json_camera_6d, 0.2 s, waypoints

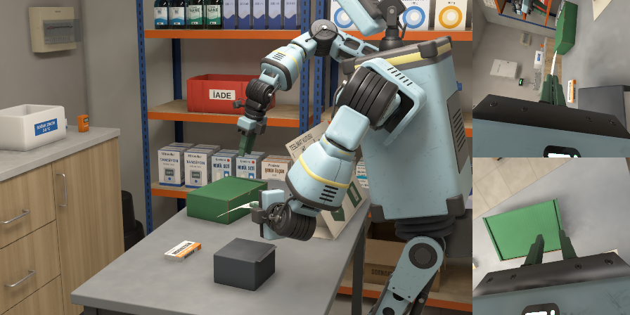R 30 -21 2005, -22 90 37, 55 -20 81, 30. L 46 122 1498, -38 -9 92, 5 99 11, 0. Base. Camera 641, -1 -97 -24
{"right": {"position": [0.030, -0.021, 2.005], "rotation": [-0.808, -0.382, 0.448, 0.546, -0.203, 0.813], "gripper": 0.030}, "left": {"position": [0.046, 0.122, 1.498], "rotation": [0.922, -0.090, 0.375, 0.051, 0.992, 0.113], "gripper": 0.000}, "base": [0.000, 0.000, 0.000]}

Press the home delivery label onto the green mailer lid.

{"right": {"position": [0.029, -0.021, 2.005], "rotation": [-0.809, -0.381, 0.448, 0.546, -0.203, 0.813], "gripper": 0.030}, "left": {"position": [0.041, 0.109, 1.557], "rotation": [0.926, -0.088, 0.368, 0.053, 0.993, 0.105], "gripper": 0.000}, "base": [0.000, 0.000, 0.000]}
